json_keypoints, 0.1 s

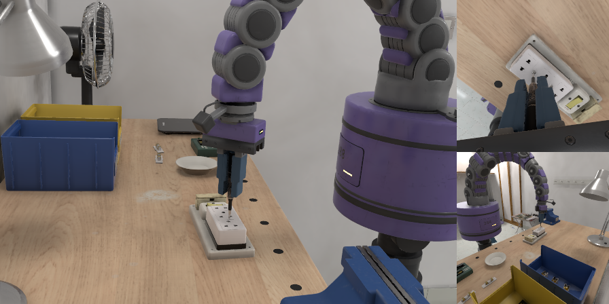R 475 259 120, 0 0 -100, 85 -53 0, 14. Base. Camera 617 1091 443, -15 -94 -29, -99 14 6
{"arm": {"points": [475.0, 258.4, 239.5, 460.5, 267.5, 119.6, 488.9, 249.6, 119.5]}, "base": [0.0, 0.0, 0.000]}

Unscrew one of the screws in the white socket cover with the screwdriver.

{"arm": {"points": [475.9, 258.2, 237.8, 468.4, 268.0, 117.9, 482.7, 248.5, 117.8]}, "base": [0.0, -0.2, 0.000]}
